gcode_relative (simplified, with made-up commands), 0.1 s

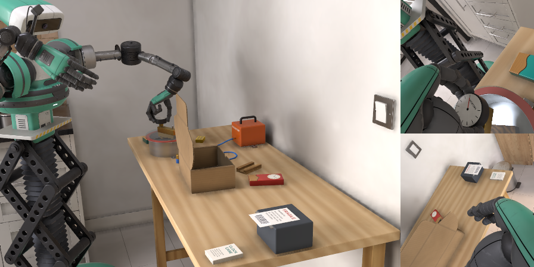R 439 -350 455, 36 82 -45, 77 -53 -35, 96, tips 15 -12 123, 21 106 124, 4 106 125, -13 107 122, -28 104 102. L 428 256 140, 0 -1 -100, 98 19 0, 45, tips 15 -16 125, 24 -76 125, 6 -76 126, -10 -43 56, -22 -42 51. Base. Camera 1157 -1575 659, -28 92 -29, 96 28 -4

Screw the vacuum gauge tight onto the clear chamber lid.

T2 G91 G1 X0.5 Y-0.4 Z0.1 A0.2 B0.5 C-0.5 S47.0
T2 M100 (thumb) 0.0 2.0 0.2
